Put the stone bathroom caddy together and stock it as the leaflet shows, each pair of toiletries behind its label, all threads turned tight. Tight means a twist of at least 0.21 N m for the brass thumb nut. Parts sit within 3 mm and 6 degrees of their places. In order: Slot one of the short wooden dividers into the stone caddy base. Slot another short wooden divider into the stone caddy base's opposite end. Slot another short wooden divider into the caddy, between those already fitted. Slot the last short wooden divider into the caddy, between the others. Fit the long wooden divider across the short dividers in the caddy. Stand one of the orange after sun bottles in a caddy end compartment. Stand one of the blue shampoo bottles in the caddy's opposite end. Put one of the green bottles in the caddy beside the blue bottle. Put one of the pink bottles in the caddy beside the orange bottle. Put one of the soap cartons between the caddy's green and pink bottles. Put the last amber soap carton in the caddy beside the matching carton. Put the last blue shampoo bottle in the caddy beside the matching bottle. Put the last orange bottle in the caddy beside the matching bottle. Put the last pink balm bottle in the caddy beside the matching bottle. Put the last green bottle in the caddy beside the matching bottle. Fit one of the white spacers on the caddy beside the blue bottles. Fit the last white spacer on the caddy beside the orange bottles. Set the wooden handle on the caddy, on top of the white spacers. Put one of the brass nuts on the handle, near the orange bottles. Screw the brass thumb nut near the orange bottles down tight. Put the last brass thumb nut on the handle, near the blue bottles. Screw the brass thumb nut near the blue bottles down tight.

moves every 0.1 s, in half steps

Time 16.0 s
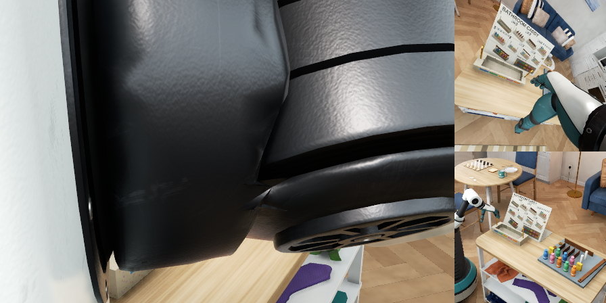C518 R526526419500600500425500566096t515488623i521606624m504606625r487607622l472604602e550538354

B486451544
B485450544
B485450545
B485449546
B485448546
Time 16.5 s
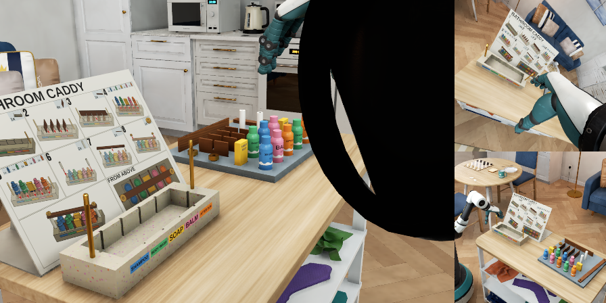C518 R529526426500600500415500553096t515488623i521606624m504606625r487607622l472604602e563538366

B485449546
B485448547
B485448547
B484446547
B481446545
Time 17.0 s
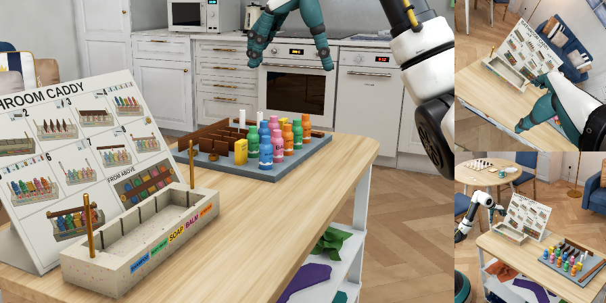C518 R525523432501600501407500537096t515488623i521606624m504606625r487607622l472604602e572537381

B481445545
B484443550
B487442552
B486445550
B486448549
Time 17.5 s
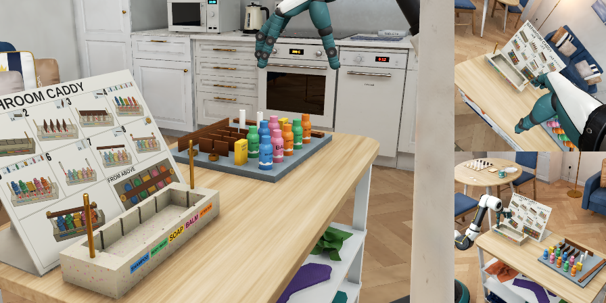C518 R530525443500600500402500521096t515488623i521606624m504606625r487607622l472604602e590536397

B485449548
R500506500 B485449548
B485448548
B485447548
B482446549
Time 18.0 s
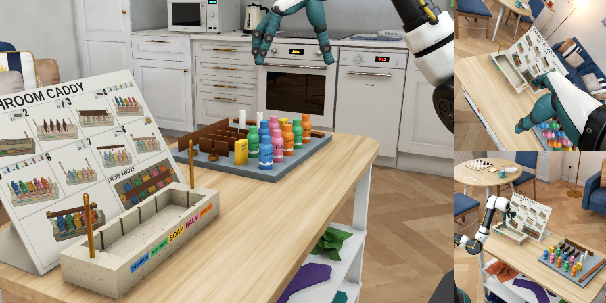C518 R530525453499600500400499504096t515488623i521606624m504606625r487607622l472604602e593537416

B481446550
B484448547
B486449546
B486449546
B486449545
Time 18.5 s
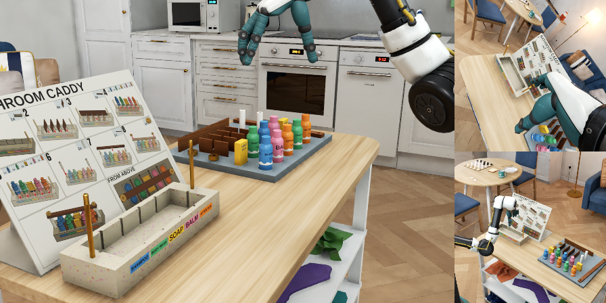C518 R524525458500600500401500487096t515488623i521606624m504606625r487607622l472604602e590538432

R506500501 B486448545
B486449545
B486451544
B486452543
B486453543
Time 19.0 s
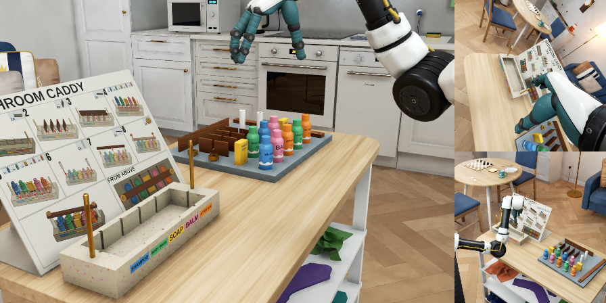C518 R520525465500600500404500471096t515488623i521606624m504606625r487607622l472604602e589538450

B486453542
B487454541
B487454541
B487456540
B487457539
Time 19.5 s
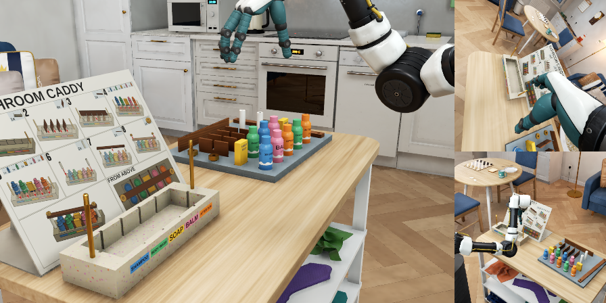C518 R516525470500600500409500457096t515488623i521606624m504606625r487607622l472604602e586538466

B487458538
B487459537
B488460536
B489461535
R500502497 B489462534
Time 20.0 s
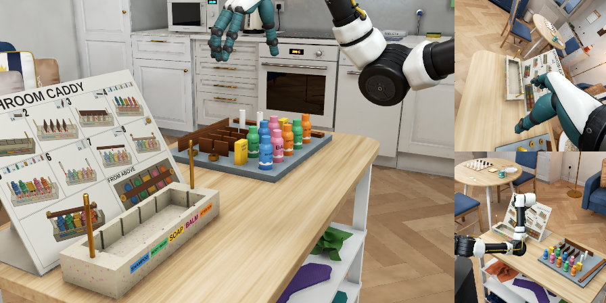C518 R511525474500600500416500446096t515488623i521606624m504606625r487607622l472604602e581538479

B489464533
B489465532
B489466530
B490467529
B490470528
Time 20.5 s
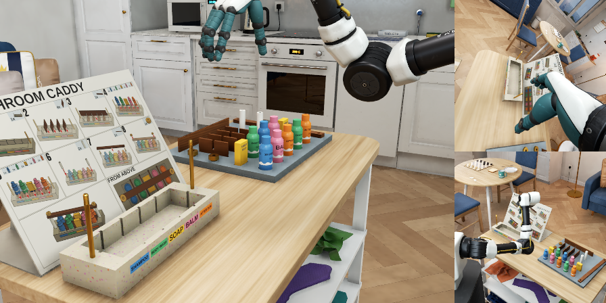C518 R507525478500600500422500437096t515488623i521606624m504606625r487607622l472604602e576538490

B491471527
B491472525
B491473524
B491475522
B491477521
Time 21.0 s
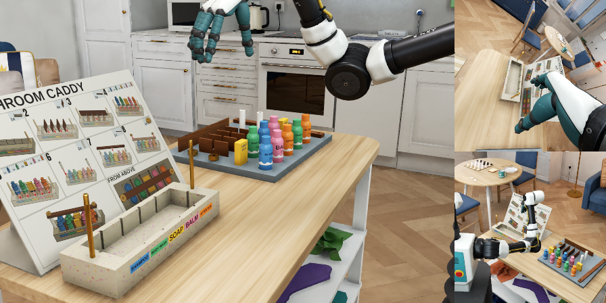C518 R502526481500600500428500430096t515488623i521606624m504606625r487607622l472604602e570538499

B491479519
B492481518
B493482517
B494482516
B496483515
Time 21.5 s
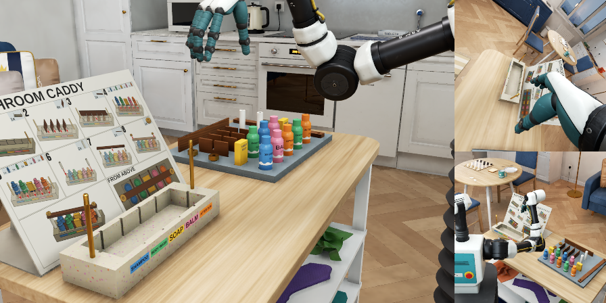C518 R501525481500600500432500426096t515488623i521606624m504606625r487607622l472604602e567538503

B497485514
B497487512
B497488511
B498490509
B498492507
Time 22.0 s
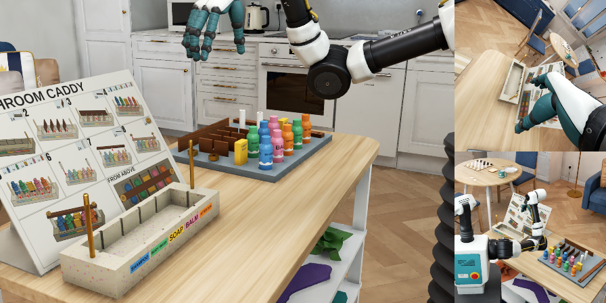C518 R499525481500600500435500424096t515488623i521606624m504606625r487607622l472604602e563538506

B498494505
B499495504
hold
hold
hold
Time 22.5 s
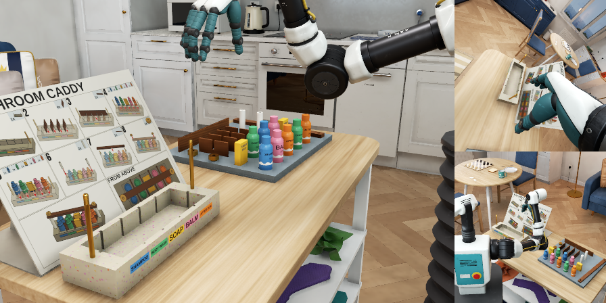C518 R498525482500600500436500423096t515488623i521606624m504606625r487607622l472604602e562538508

hold
hold
hold
R504500499
Rr500498500
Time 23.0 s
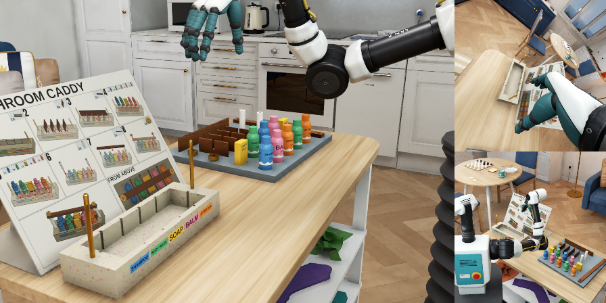C518 R498525482500600500436500423096t515488623i521606624m504606625r487607622l472604602e562538508

Ri501500500m501500500r500475500l501490505
Ri502500500m502500500r501445484l504460505
R505500496r502440459l507438484
Ri502500500r502461446l506448457
Rl503475456
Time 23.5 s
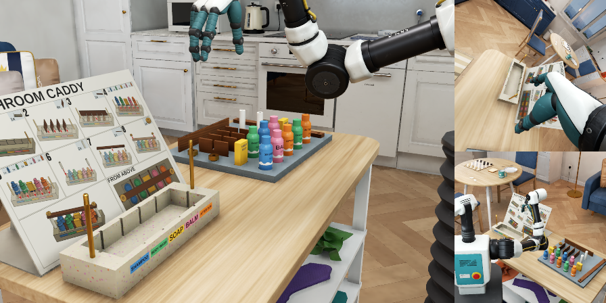C518 R498525482500600500436500423096t515488623i523605624m506606625r489540575l479538577e563538508

Rl500497472
Rl500500493
Rl501500498 B500499500
Rl501500498 B500492499
Rl501500498 B499482497
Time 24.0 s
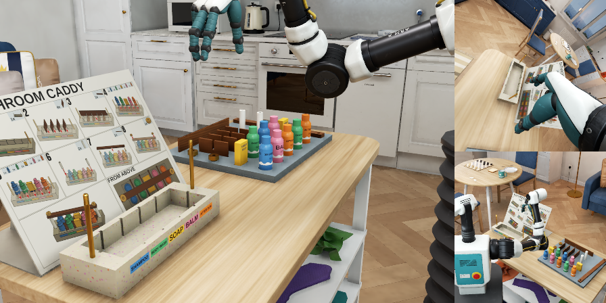C518 R498525483500600501436500423096t515488623i524605624m506606625r490540567l479539561e562538509

B498470495
Rl500500499 B497463494
B497461494
B498464495
B498472496
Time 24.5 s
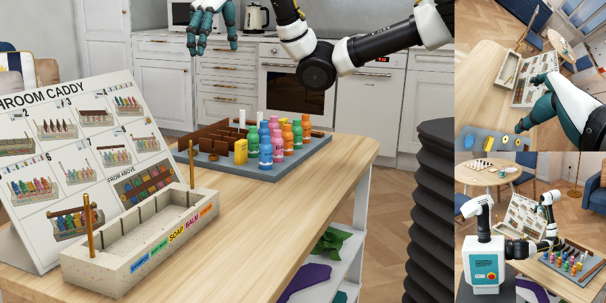C518 R495526506500600500434500424096t515488623i524605624m506606625r490540567l479539560e561538528

B499484497
hold
hold
hold
R503502500500500500500
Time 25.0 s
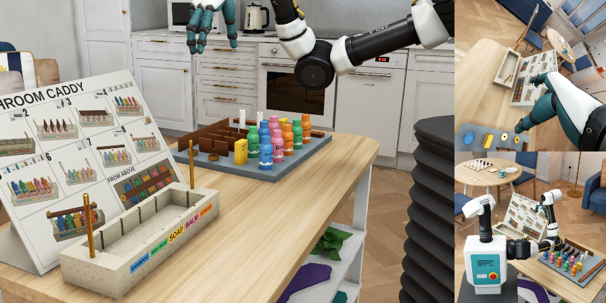C518 R495525507500600500434500425096t515488623i524605624m506606625r490540567l479539560e560538532

hold
hold
hold
hold
R505512506
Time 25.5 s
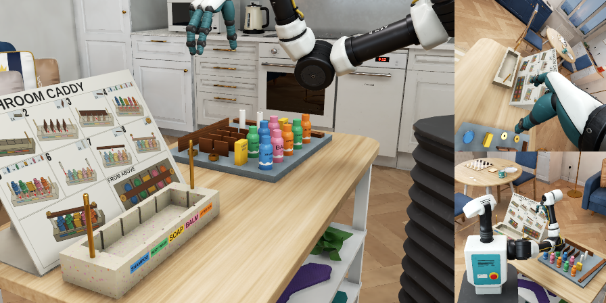C518 R495525508500600500434500425096t515488623i524605624m506606625r490540567l479539560e560538532

R504526518
R503544533500498500500
R501556540500496500500
R501572553500494500500
R499584561500494500500t500505501i500493501m500494500
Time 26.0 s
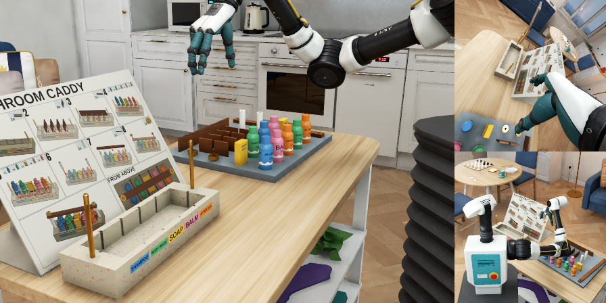C518 R495539518500600500437500422096t515488623i524605624m506606625r490540567l479539560e570540544

R500590568500492500500t500512501i500485501m500488500
R501592570501492502500t500512501i500486501m500488500
R500594571501492502500t500513500i500489500m500488500
R501594573501492502500t500512500i500489500m500488500
R502592572498492501500t500513500i500489500m500488500
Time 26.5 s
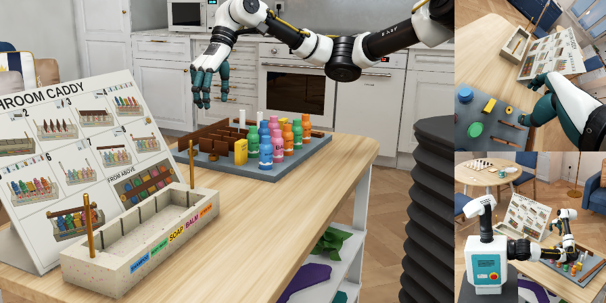C518 R493563536500600501443501418063t515507624i524584626m506587625r490540567l479539560e583538556

R502590572501494502500t500513500i500489500m500488500
R504582563501494502500t500511500i500488500m500488500
R503572553t500510500i500488500m500488500
R505554539501498502500t500509500i500487500m500488500
R507540525t500509500i500494500m500489500
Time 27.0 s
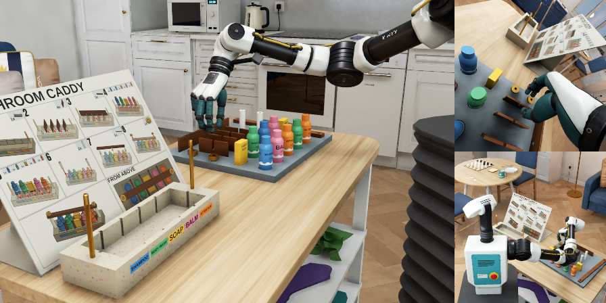C518 R492582550501600500447500415029t515523624i524566626m506568626r490540567l479539560e584541555

R507524512502500503500t500509500i500495500m501495500
R506514505t500503500m501496500
Rt500504500m500498500
R508498501t500505499i499496499m500496499r500500499
Rt500503500i500499500m500499500
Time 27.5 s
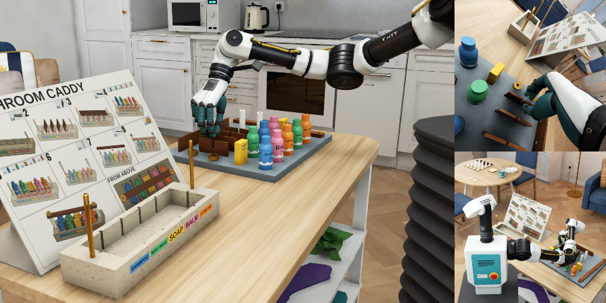C518 R492586550500600500447500415015t515532624i523561625m506562625r490540566l479539560e583543553

Rt500501500
R506494501
Ri500501500
hold
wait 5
R508504497
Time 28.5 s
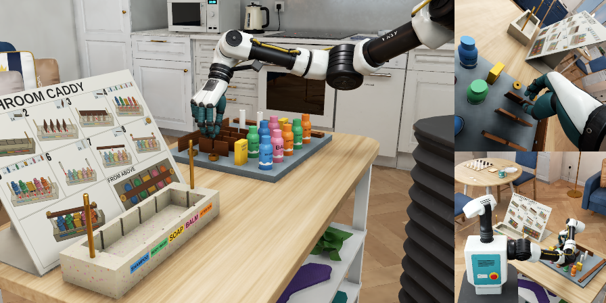C518 R492586551500600500447500415015t515532624i524562626m507562625r490540566l479539560e583543553

R507516492501500504500
R505528491
R505534496
R505532496
R508524497502500503500
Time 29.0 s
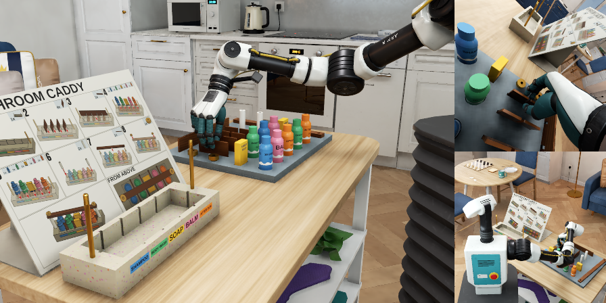C518 R492594549500600500447500415016t515532624i524562626m507562625r490540566l479539560e583547551

R506510498
R506502498
R505494496
R505492496
hold
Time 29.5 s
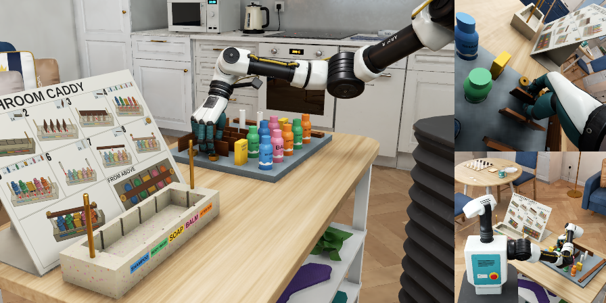C518 R492597549500600500447500415016t515532624i524562626m507562625r490540566l479539560e583548550

Rt500505500i500494500m500495500
hold
Rt500505500i500494500m500494500
Rt500505500i500493500m500494500
Rt500504500i500494500m500494500
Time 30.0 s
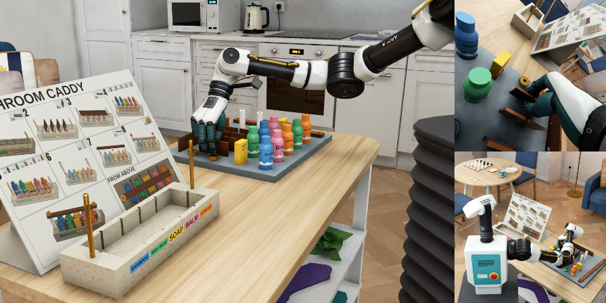C518 R492597549500600500447500415004t515537625i524556626m507556626r490540566l479539560e583548550

Rt500501499m500497499
Rt501509497i499496498m499497498l500501499
Rt502517493i498493496m499494496r500500497l501500497
Rt502523491i497490495m499491495l501501497
Rt502521491r500500497
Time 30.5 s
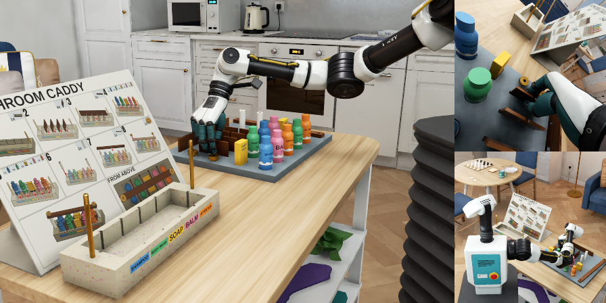C518 R492597549500600500447500415000t515539624i524554626m506554625r490540564l479539557e583548550

Rt502520492i497489495m499490495r500500497l501501498
Rl500500498
Rr500500497l500500498
hold
Rr500501497l500501498
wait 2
R506490495r500501498l500501498
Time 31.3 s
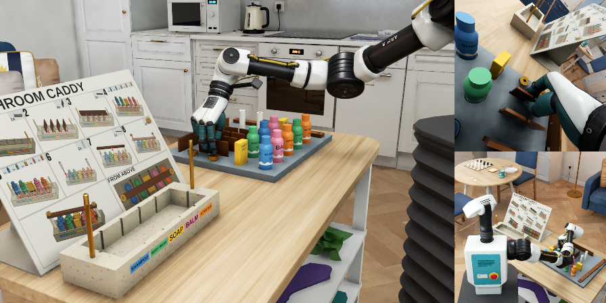C518 R492597549500600500447500415000t515539624i524553625m506554625r490541558l478541553e583548550

R508492497
hold
Rr500502499
R505490496
hold
R505488496
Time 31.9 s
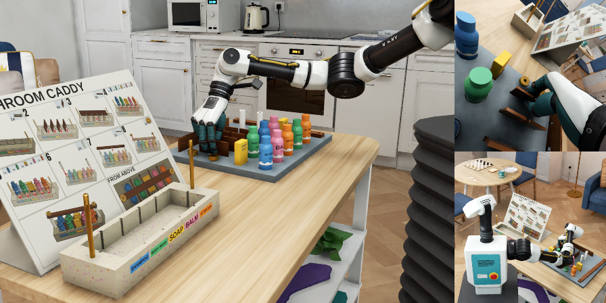C518 R492597549500600500447500415000t515539624i524553625m506554625r490543556l478542551e583548550

R506476498
R505462496
R502448486
R495440468501500502500
R485438441
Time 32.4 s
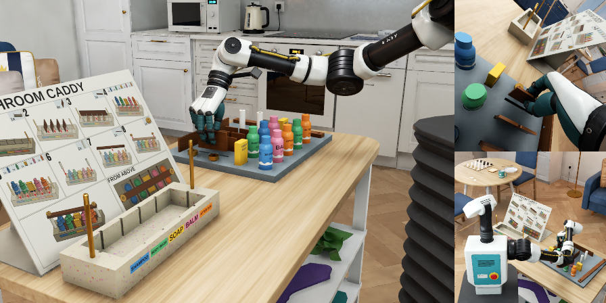C518 R491588546500600500448500415000t515539624i524553625m506554625r490543556l478542551e583546551

R475440416500500503500
R474442401500498503500
R474442398
R477442399498498501500
R479444398498498501500
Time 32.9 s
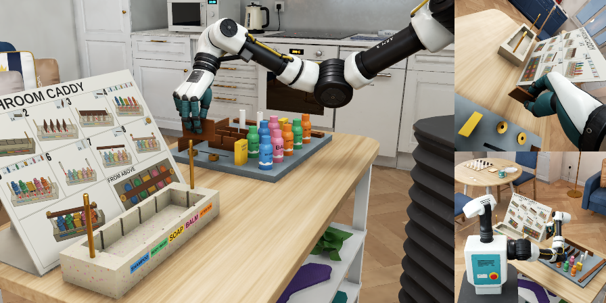C518 R483574521499600499449499414000t515539624i524553625m506554625r490543556l478542551e572551538

R480446396498498501500
R482448395498498501500
R485452393498496501500
R485454390498496501500
R488456387498496501500
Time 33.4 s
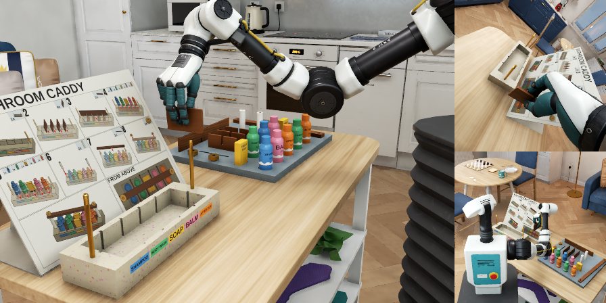C518 R477561495498600497451497413000t515539624i524553625m506554625r490543556l478542551e561552516

R491460388
R494472385498498501500
R497488386498496501500
R498508393
R499528404
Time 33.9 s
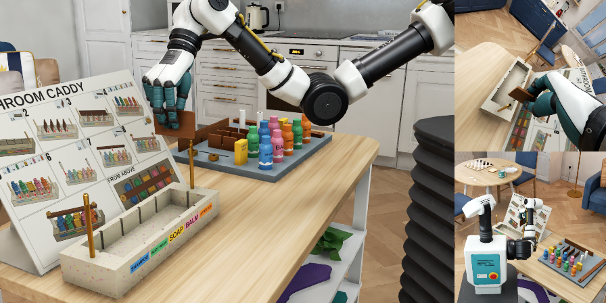C518 R475558467498600496453495412000t515539624i524553625m506554625r490543556l478542551e555551491

R503558422
R505584438
R505594458501498502500
R505584474
R505568486
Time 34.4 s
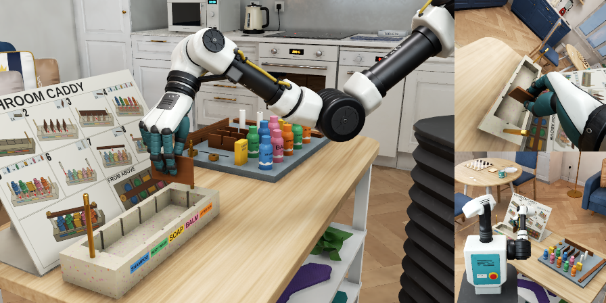C518 R475577456497600496454496411000t515539624i524553625m506554625r490543556l478542551e561557481

R505552494498500501500
R505532496
R504520499
R505508496
R505506496
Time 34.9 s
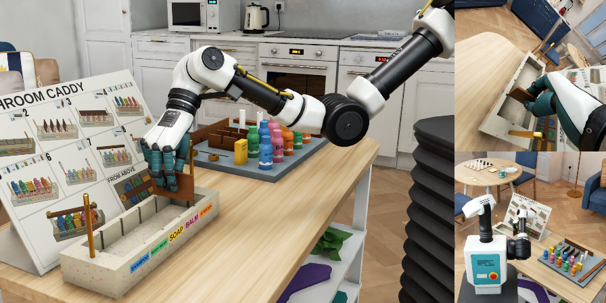C518 R475584455497600495454495411000t515539624i524553625m506554625r490543556l478542551e563560482

hold
hold
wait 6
R505504496
R508508497503498500500
R508510497
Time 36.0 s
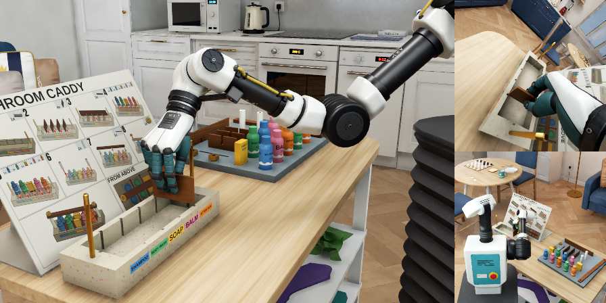C518 R475585455497600496454495411000t515539624i524553625m506554625r490543556l478542551e563560481

R507506499
R505504496
R502502493
R504502495
R506502501
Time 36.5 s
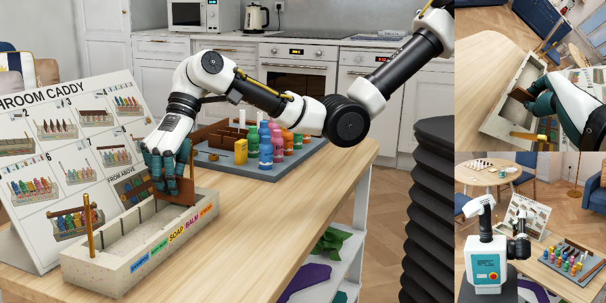C518 R475585455497600496454495411000t515539624i524553625m506554625r490543556l478542551e564560481

R504502499
R502502493
R504502495
R507502499
R506502498
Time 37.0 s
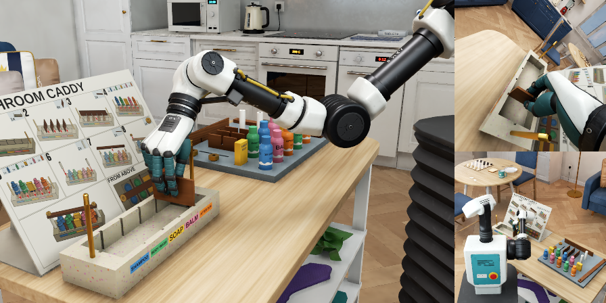C518 R475586455497600496454495411000t515539624i524553625m506554625r490543556l478542551e564560481

R502502493
R500502497
R501500502
R507502499
R512502493
